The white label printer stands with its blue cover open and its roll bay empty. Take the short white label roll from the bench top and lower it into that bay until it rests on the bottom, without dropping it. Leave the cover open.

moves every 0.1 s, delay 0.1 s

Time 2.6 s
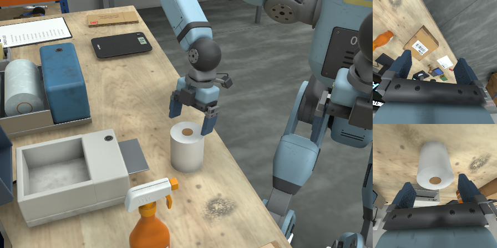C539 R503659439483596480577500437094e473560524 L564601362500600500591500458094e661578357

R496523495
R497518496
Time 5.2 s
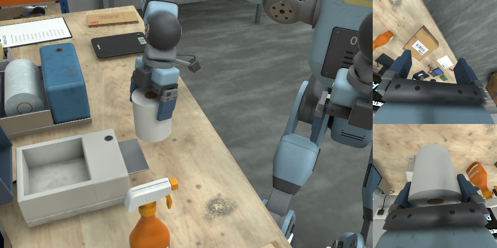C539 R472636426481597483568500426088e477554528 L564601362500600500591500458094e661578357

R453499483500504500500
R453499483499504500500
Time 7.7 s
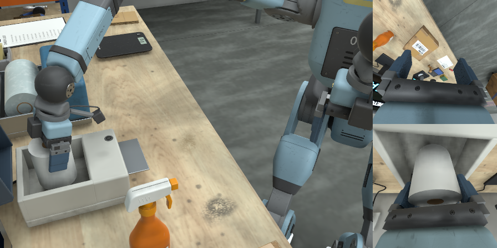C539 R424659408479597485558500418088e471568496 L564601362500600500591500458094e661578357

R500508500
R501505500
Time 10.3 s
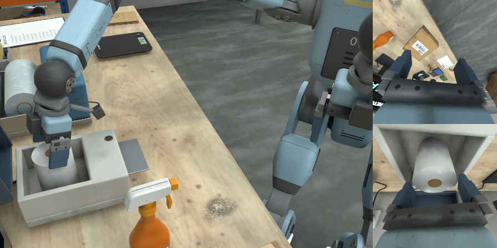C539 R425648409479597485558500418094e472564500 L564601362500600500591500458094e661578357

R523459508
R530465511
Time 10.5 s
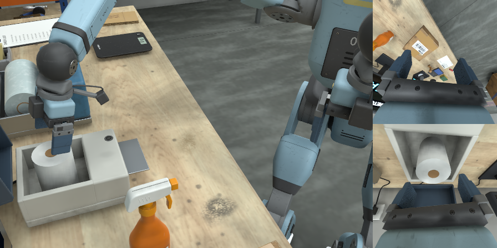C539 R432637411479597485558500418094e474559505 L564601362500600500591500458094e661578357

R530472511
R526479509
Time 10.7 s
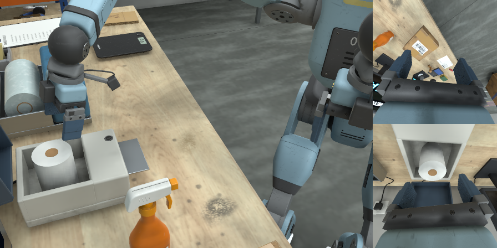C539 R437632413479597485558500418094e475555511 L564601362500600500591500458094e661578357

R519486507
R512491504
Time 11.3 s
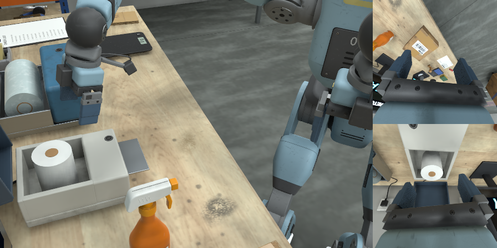C539 R442627415479597485558500418094e476553515 L564601362500600500591500458094e661578357

hold
hold
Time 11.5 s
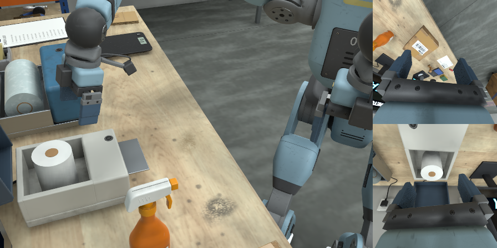C539 R442627415479597485558500418094e476553515 L564601362500600500591500458094e661578357

hold
hold
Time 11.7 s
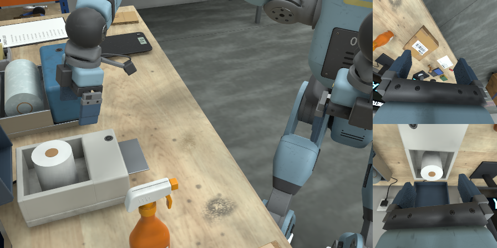C539 R443627415479597485558500418094e476553515 L564601362500600500591500458094e661578357

hold
hold
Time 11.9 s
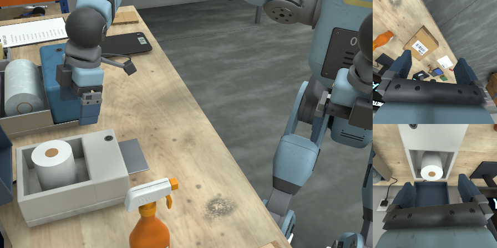C539 R442627415479597485558500418094e476553515 L564601362500600500591500458094e661578357

done
